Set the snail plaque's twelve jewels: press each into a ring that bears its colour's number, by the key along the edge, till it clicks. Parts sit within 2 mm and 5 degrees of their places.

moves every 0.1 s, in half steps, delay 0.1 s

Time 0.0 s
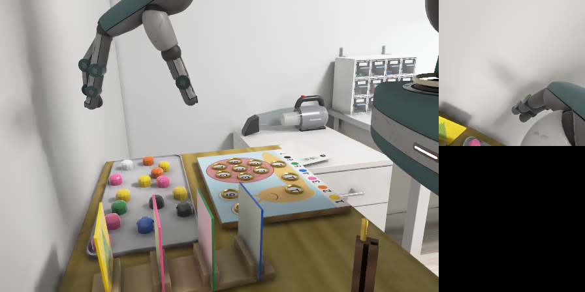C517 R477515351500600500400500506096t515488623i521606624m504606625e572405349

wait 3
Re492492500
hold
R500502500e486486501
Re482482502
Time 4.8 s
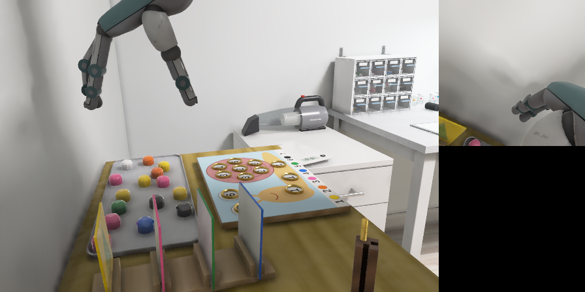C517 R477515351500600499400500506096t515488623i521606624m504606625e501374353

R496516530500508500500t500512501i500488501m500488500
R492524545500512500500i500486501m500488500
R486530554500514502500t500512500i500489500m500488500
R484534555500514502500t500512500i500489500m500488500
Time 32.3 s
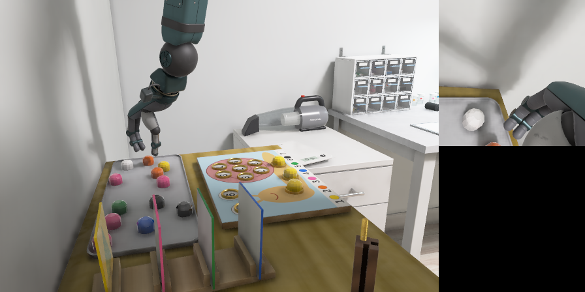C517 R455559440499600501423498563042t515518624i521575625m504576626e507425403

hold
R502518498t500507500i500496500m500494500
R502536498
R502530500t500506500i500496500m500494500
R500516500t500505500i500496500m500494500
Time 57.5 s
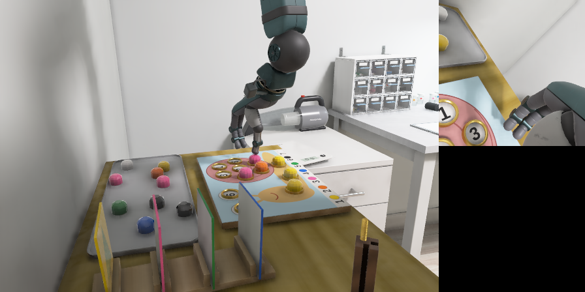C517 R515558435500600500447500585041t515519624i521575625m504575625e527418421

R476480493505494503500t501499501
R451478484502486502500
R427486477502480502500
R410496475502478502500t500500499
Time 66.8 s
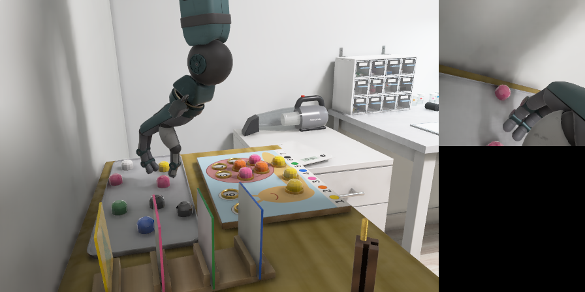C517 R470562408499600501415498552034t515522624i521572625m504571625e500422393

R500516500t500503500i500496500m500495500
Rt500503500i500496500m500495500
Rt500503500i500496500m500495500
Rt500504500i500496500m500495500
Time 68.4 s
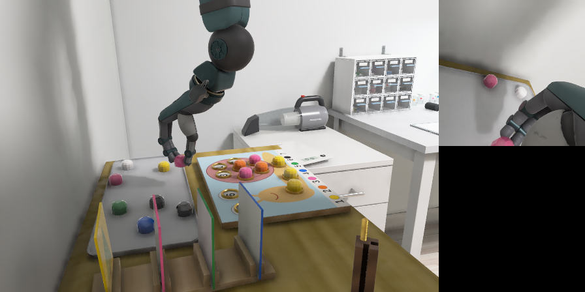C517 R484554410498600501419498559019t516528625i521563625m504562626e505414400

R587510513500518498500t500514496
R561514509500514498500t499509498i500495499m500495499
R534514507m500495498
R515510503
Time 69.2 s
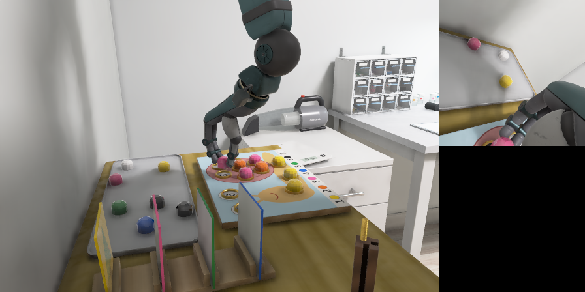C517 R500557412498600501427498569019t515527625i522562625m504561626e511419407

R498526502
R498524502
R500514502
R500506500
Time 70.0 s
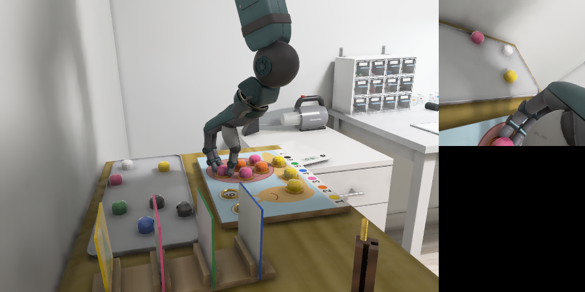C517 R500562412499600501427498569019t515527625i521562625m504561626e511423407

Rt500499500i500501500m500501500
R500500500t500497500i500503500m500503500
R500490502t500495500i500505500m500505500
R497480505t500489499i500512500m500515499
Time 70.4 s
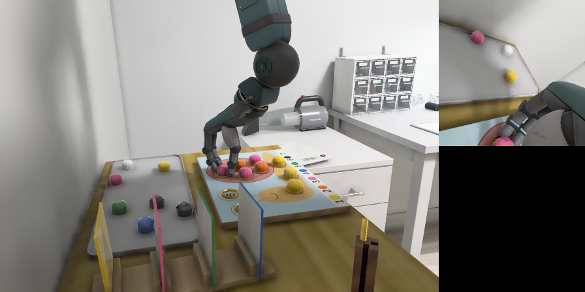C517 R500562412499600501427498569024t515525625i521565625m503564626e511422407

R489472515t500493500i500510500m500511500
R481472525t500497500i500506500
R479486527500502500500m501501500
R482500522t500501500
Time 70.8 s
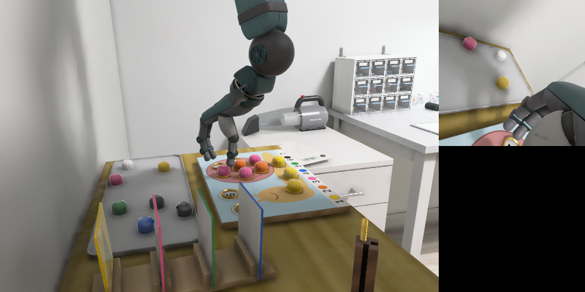C517 R497556416499600501428498569043t515517625i521575625m504575626e511417408

R489512513
R497520505
R500522500
R502526500
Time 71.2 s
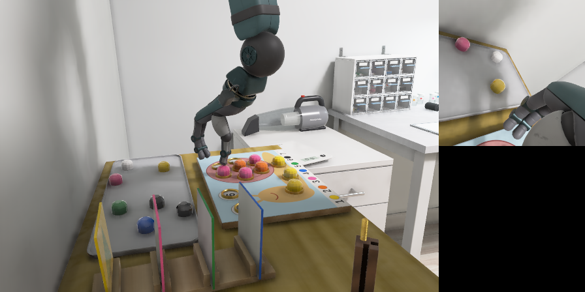C517 R495558418499600501428498569042t516518624i521575625m504575626e511418408

R502528500
hold
Rt500500501
hold
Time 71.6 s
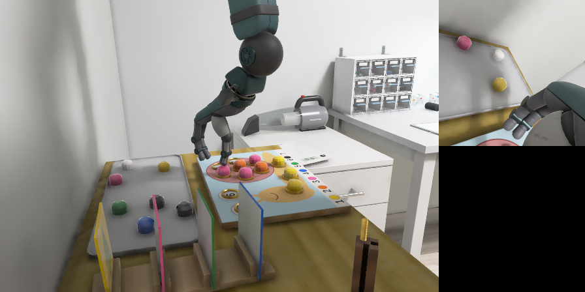C517 R495558418500600499428500570042t515518624i521575625m504575626e511418408

R502522502t500504501i500495500m500495500
R502506502
R498488500
R477480499508494508500t500501500m500499500
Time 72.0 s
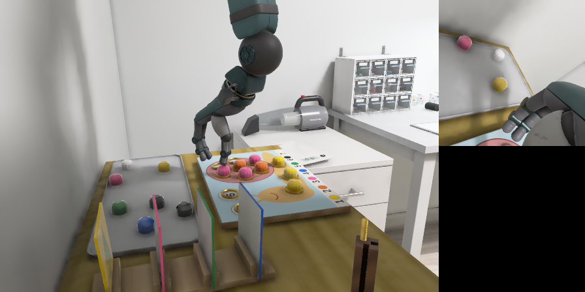C517 R495557418500600500428500569034t515521625i521570625m504571626e511417408

R453480492510490510500t500504499i500496499m500498499
R432488489510486510500t501509498i499494499m500496499
R415494486508484510500t500502500i500499500m500499500
R409498486508484510500i500503501m500501501
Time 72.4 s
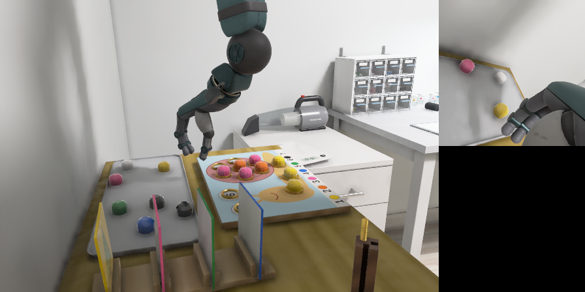C517 R481554417492600506422490562025t516527623i521566625m504568625e506417402

R408500484508484510500
R410500483508484510500i500502500
R408502484507486511500t500499500
R409506486504488507500
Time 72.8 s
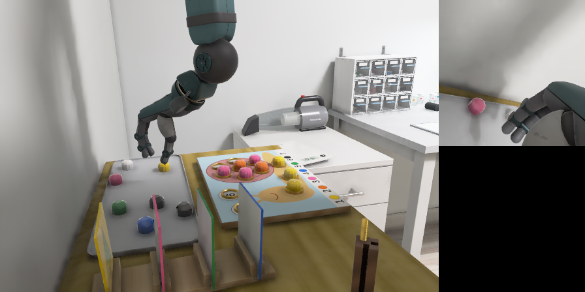C517 R461554414484598510416481551030t515524624i521570625m504569626e500420394

R413510487501488504500
R436514490500492502500
R465518491
R487512497500498500500
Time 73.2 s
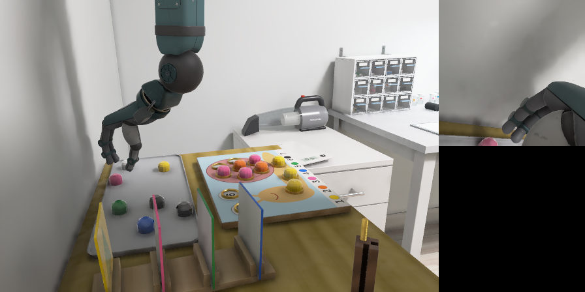C517 R447557412482598510414479546031t515524624i521570625m504569626e498425389

hold
R500500498
hold
hold
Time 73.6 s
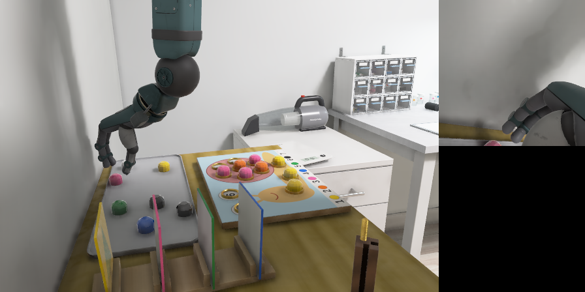C517 R447558411482598510413479545031t515524624i521570625m504569626e498426389

hold
R497518503
R495534503
R495528503
R498516500
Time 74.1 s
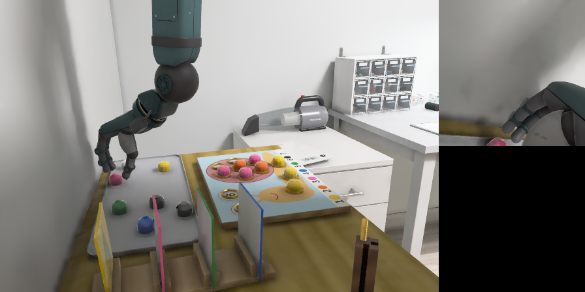C517 R446563412482598510413480545031t515524624i521570625m504569626e498431388

R507508496497500497500
R511502493496500493500
R511502495493500487500
R507504496490500482500m500500499
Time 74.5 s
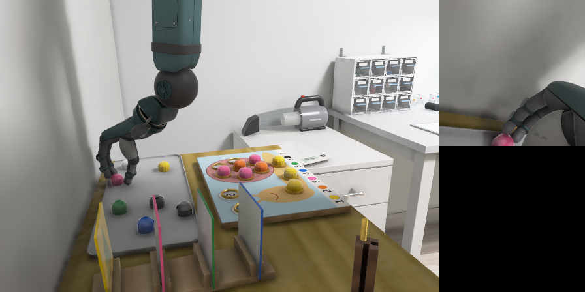C517 R447564411486599508413484546031t515524624i521570625m504570626e498430388

R503506497490500482500
R504508499490500484500
hold
R500498500499500496500
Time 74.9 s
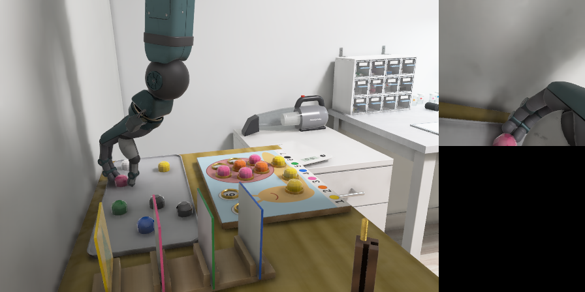C517 R449565410497600501412497547031t515524624i521570625m504570625e498428389

hold
hold
R500500500500500500500t500504500i500495500m500496500
hold
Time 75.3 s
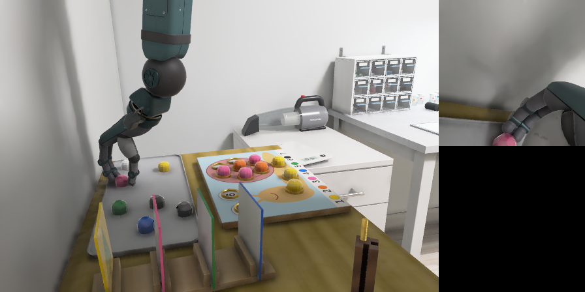C517 R449565410498600501412498547031t515524624i521570625m504570625e498428389

Rt500504500i500495500m500496500
Rt500504500i500495500m500496500
Rt500504500i500495500m500496500
Rt500501500i500499500m500501500
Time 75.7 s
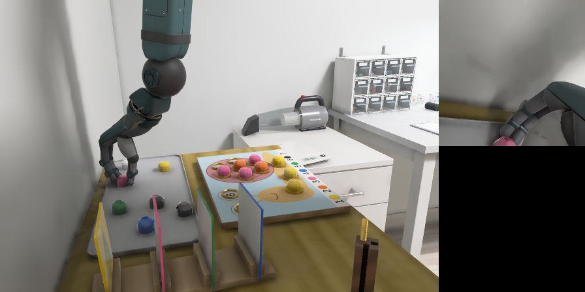C517 R449565410498600501412498547021t515528625i521563626m504565625e498428389

Rt500506499i500497499m500500499
Rt501511497i499494498m500498499
R500498500t501513496i499492497m500496499
R504476501t501510497i499493498m500497499
R513452505500502500500t501508498m500496499
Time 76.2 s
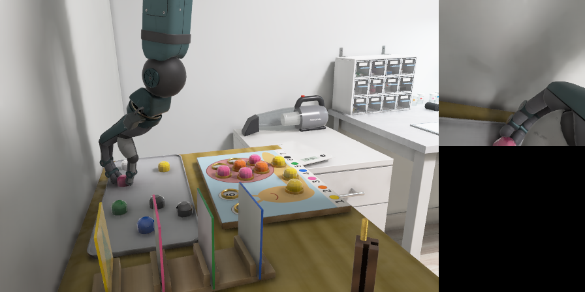C517 R449564410498600501412498547019t515530624i521563625m504565625e498426389

R543448517500508500500
R578460528500514500500t501509498i500493498
R596476534500518500500t501511497i500492498
R602492536500520500500t501512497m500496499
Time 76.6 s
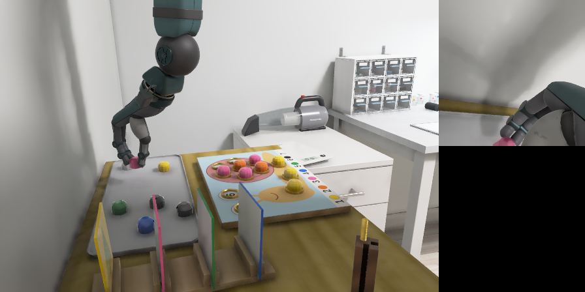C517 R461554414498600501415498553019t515529624i521563625m504565625e501415395

R603500538500520498500t501513497i499491498
R605502538500522498500
R607502539500524500500m500495498
R607502539500524500500
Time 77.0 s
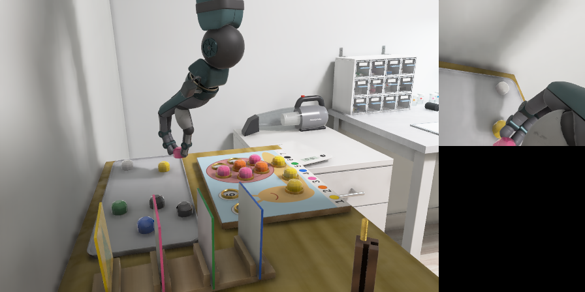C517 R483554422498600501425498566019t515530624i521563626m504565625e510414406

R605504538500526498500
R599508537500524498500
R572514527500518500500
R540516516500510500500
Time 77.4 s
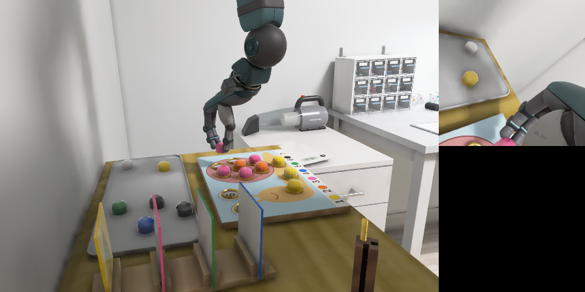C517 R504555430499600501438498578019t515530624i521563626m504564625e520416416

R516510509
hold
hold
R502500502500500500500t500512496i500492497m501496499
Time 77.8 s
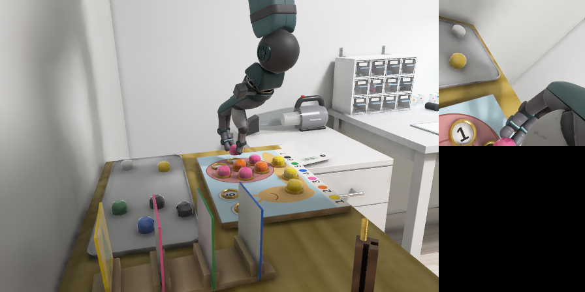C517 R507557431499600501440498580019t515530624i521562626m504564625e522417417

hold
hold
R498512498t500508498i500495498m500497499
R495524497500498500500
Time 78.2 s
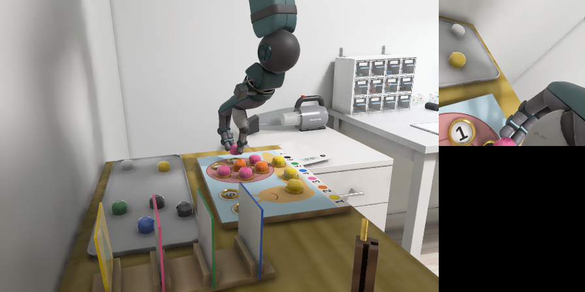C517 R507558431499600501440498580019t515530624i521562625m504565625e522418417

R497522497
R500514498
R500506500
R500502500
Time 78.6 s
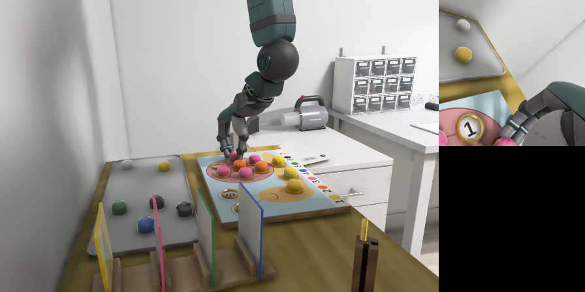C517 R507562431499600501440498580019t515529624i522562625m504565625e522422417

hold
hold
R500502500t500504499i500498499m500498499
Rt501500500i500500501m500499500
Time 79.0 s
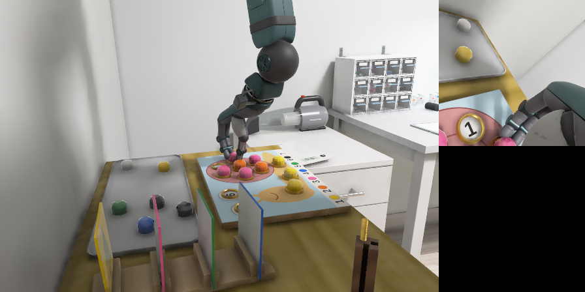C517 R506562431499600501440498580019t515529624i522562625m504565625e521422417

Rt500498500i500502500m500502500
R500498500t500496500i500504500m500505500
R500490502t500490500i500511500m500511500
R497480507i500511500m500509500
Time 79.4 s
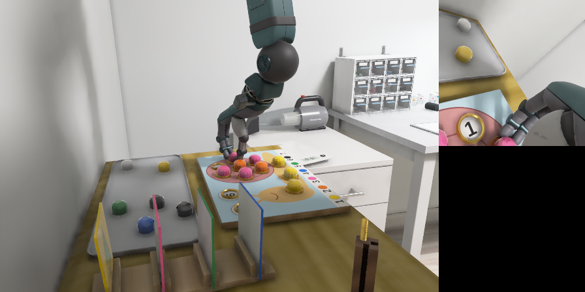C517 R507561431499600501440498580026t515526624i522566625m504569625e522421417

R492472518500502500500i499507500m500505500
R488472529t500498500
R487486534500502500500
R488500529500502500500
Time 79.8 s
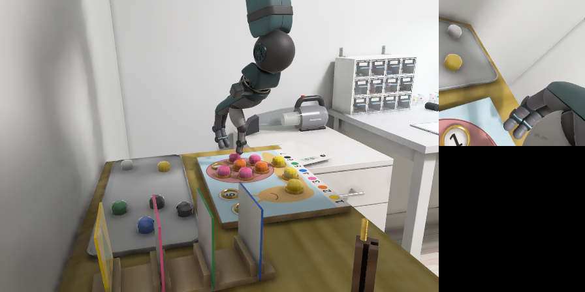C517 R505556435499600502440498580042t515518624i521575625m504576625e522416418

R494512518
R499520506
R500522500
R502526498
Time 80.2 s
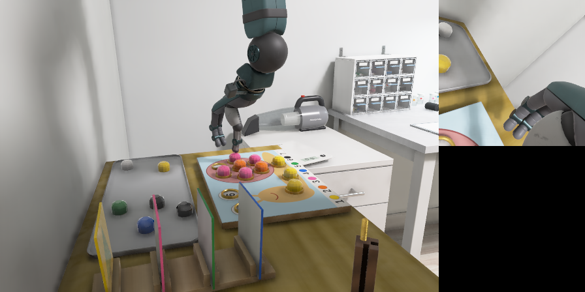C517 R503558439499600501441498581043t515518624i521575625m504576625e523418418

R502528500
hold
hold
R502506500
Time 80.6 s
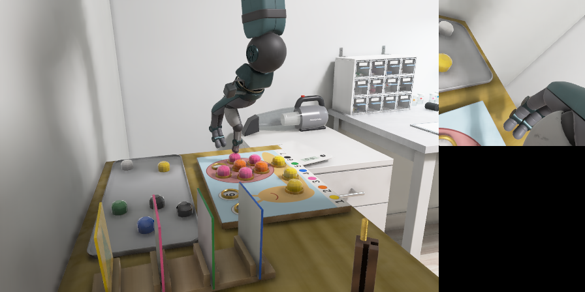C517 R503558438500600500441500581042t515518623i521575625m504576625e523418418

R498488498t501501502
R478480495505494503500
R456478487502488502500
R432486482502484502500t500500499
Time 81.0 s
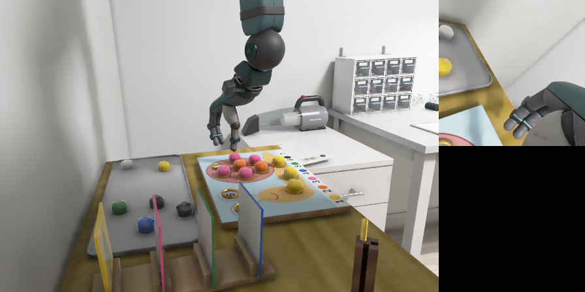C517 R500556437499600501439499579042t515519625i521575625m504576625e520415416

R416494480500482502500
R411500477500482500500
R411500477500482500500
R413506477500482500500
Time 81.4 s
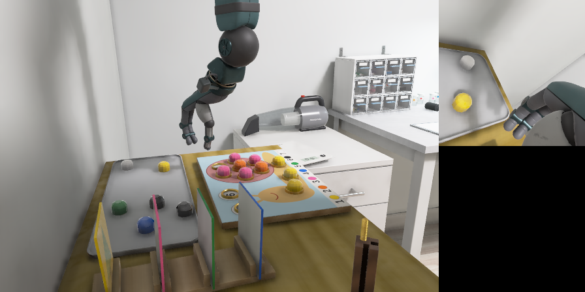C517 R483554433499600501429499570041t515519624i521575625m504576625e511415408

R417514478500484502500
R439520483500490502500
R467522489500494502500
R487514495
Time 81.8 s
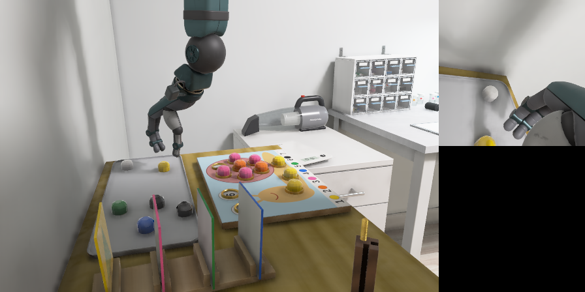C517 R467558429499600501422498563042t515518624i521575625m504576625e507420402

hold
hold
hold
R500518500t500504500i500495500m500495500
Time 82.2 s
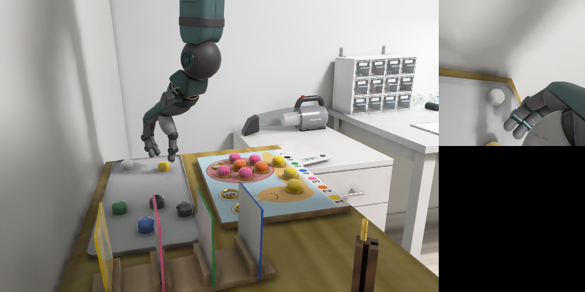C517 R467559429498600501422498562042t515518624i521575625m504576625e506421402

R500534500
R500530500t500504500i500495500m500495500
R500516500t500504500i500495500m500495500
Ri500495500m500495500
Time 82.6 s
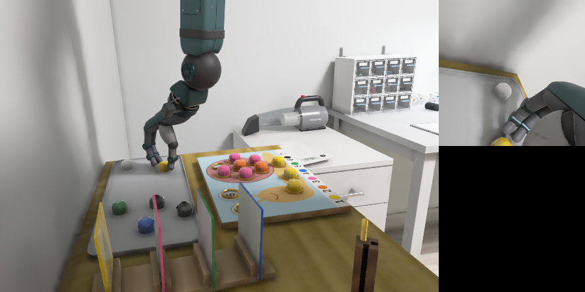C517 R467565429498600501422498562031t516523624i521569625m504569625e506426402

Rt500504500i500495500m500495500
R500500500t500504500i500495500m500495500
Rt500504500i500495500m500495500
Rt499501500i500499500m500495500
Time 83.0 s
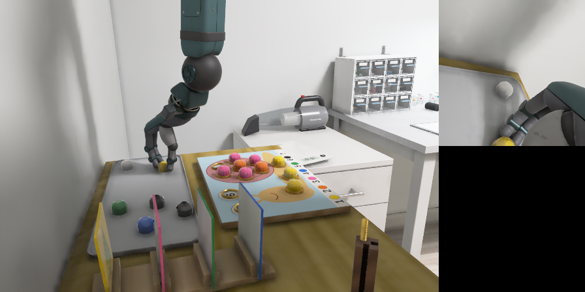C517 R467565429498600501422498562021t516526625i521563626m504563626e506427402

Rt500502499i500498499m500499499
Rt500507498i500495498m500499498
R500496500t501511497i500494498m500498498
R502478500t501510498
R510458498
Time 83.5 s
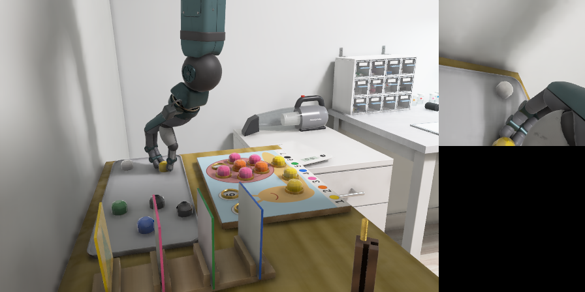C517 R467564429498600501422498562020t515528624i521562625m504563625e506425402

R538452494500504498500
R565456489500508498500i499494498
R585474485500510500500t501510497m501497499
R591492484500512500500t501511497i499493498m501496499
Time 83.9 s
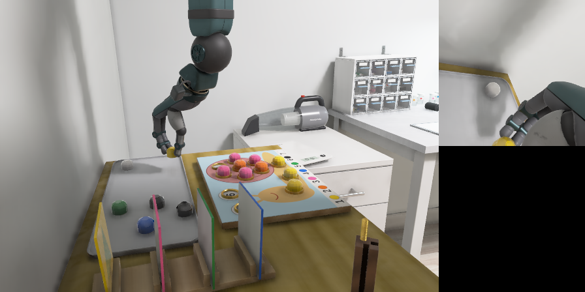C517 R477554427498600501424498565019t516528624i521562625m504563625e509414405

R595504483500514500500t501512497i500492498
R589510484500514498500
R563514490500510498500
R534516496
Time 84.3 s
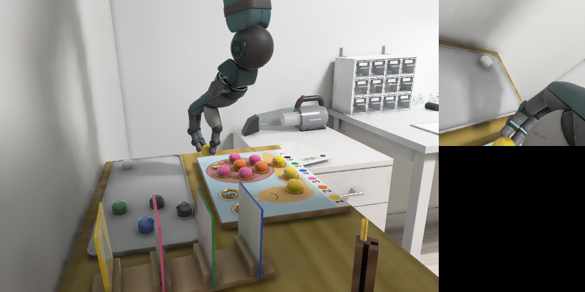C517 R496555424498600501431498572019t516528624i521562625m504563625e514416411

R514510499
hold
hold
hold
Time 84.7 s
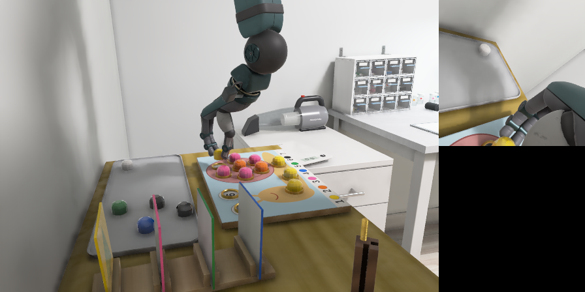C517 R498557423499600501432498573019t516528624i521562625m504563625e515417411

R498514500
R498526498
R498524498
R500514500
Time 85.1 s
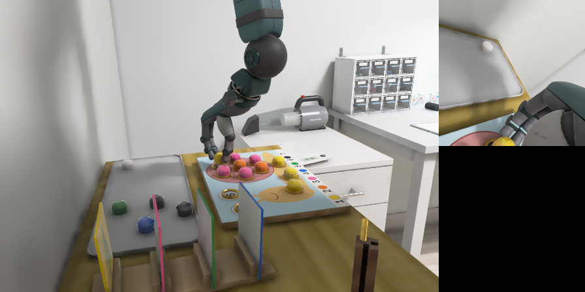C517 R498561423499600501431498573019t516528624i521562625m504563625e515421411

R500506500
hold
hold
hold
